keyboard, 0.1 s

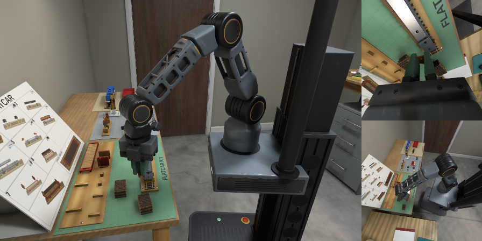R -113 414 554, 1 100 0, 98 -1 -22, 13. Base. Camera 477, 1 42 91, 100 -1 0

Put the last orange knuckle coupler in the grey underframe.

> d2 q6 x7
